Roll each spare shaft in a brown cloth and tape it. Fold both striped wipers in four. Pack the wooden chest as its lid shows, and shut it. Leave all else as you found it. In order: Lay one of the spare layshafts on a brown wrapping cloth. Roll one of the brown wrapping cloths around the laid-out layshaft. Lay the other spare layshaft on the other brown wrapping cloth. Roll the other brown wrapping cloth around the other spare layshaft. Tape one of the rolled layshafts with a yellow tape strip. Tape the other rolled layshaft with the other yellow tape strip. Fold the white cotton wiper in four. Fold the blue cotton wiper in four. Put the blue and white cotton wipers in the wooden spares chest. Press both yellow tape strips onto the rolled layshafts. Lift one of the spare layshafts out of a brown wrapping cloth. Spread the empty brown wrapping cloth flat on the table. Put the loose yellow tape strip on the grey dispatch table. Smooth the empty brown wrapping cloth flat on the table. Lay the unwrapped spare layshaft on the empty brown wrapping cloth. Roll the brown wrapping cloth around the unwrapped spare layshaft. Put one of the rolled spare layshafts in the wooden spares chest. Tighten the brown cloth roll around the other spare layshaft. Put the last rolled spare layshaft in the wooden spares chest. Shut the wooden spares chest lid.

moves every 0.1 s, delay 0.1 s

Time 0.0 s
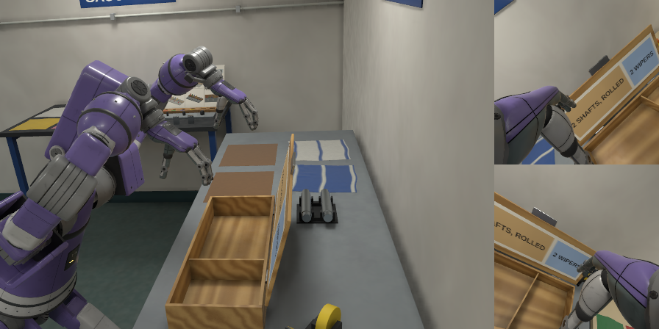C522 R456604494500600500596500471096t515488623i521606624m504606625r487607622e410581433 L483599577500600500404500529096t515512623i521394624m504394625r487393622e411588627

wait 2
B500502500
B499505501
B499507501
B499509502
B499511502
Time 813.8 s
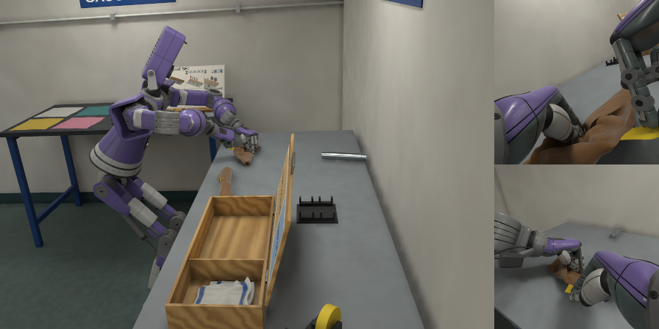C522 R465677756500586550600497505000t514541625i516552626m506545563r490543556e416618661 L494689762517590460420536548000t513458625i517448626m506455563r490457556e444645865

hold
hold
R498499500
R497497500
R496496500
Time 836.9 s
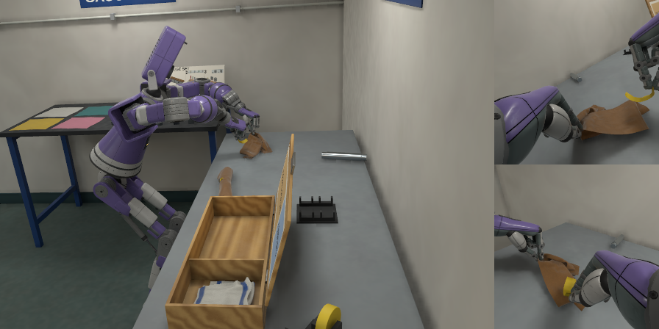C522 R479669760497591541600500507000t515541625i517551625m506545563r490543556e424608671 L496675795510594468412523541000t510458624i517451625m506455563r490457556e428631883

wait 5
R498500501500501500500 L499500500500501500500e500496500
R496500503499502500500 L499500501
R493501505498503500500 L499500501499502501500
R491502507498504500500 L499500502499503501500
R489502509498505500500 L498500502499504501500
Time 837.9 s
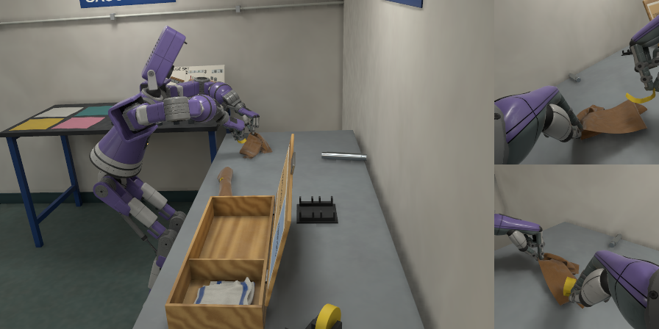C522 R477669761498592540600500504000t515541625i517551625m506545563r490543556e425608672 L496675796509594467413523543000t510458624i517451625m506455563r490457556e428630884

R489502511498506500500e509494511 L498500502499505501500
R489502512498506500500 L498500502498505501500
R489503512497506500500 L498500503498505501500
R490504513497507501500 L498500502498505502500
R491505514497507501500 L498500502499505502500
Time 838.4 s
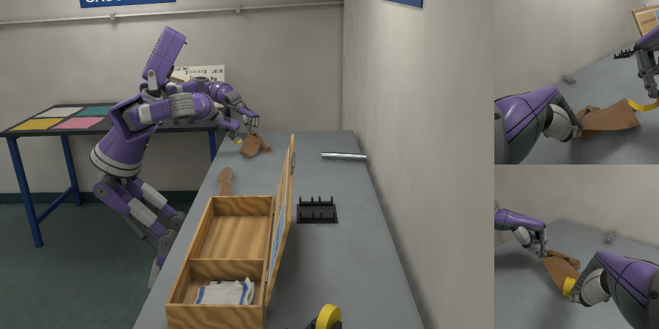C522 R471670766502593536600500493000t515540625i517551625m506545563r490543556e429606678 L495675797504593464416523549000t510458624i517451625m506455563r490457556e426629885

R493505515497507501500 L498500502499505501500
R495505514497507501500 L498500502498505501500
R495505515497507501500 L498500502498505501500
R496505515497506501500 L498500502498504502500
R497505516497506500500 L498500502499504502500
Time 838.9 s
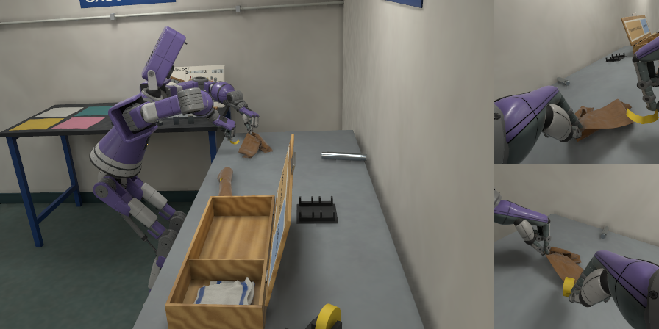C522 R468673773505595531598501481000t515540625i517551625m506545563r490543556e437605690 L493675797499592461420523556000t510458624i517451625m506455563r490457556e425629885

R497506516497507500500i506469483 L498500502499505501500
R497507515497507501500 L498500502499505501500
R498508514497507501500 L498500502498505501500
R500509513497506501500 L498500502498505501500
R501510512498505501500 L498500502498505502500
